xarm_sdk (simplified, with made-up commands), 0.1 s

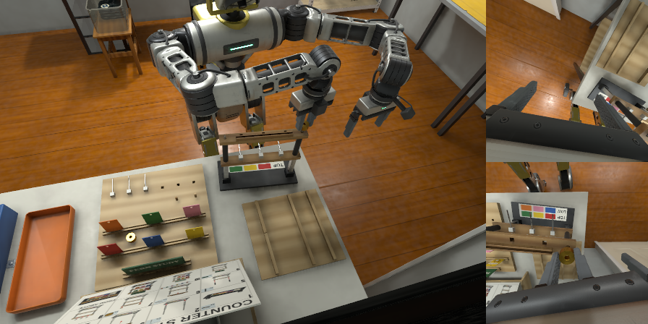R 392 86 294, 0 0 -100, -6 100 0, 27. L 444 279 253, 0 0 -100, 0 -100 0, 110. Base. Camera 824 -310 898, -51 24 -83, 39 92 3
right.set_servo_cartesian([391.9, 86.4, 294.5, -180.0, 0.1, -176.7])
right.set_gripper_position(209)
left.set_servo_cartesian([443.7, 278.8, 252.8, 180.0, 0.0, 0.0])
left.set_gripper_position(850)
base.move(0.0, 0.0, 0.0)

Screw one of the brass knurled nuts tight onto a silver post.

right.set_servo_cartesian([390.3, 87.9, 290.5, -180.0, 0.1, -172.2])
right.set_gripper_position(0)
left.set_servo_cartesian([443.7, 278.4, 253.1, 180.0, 0.0, 0.0])
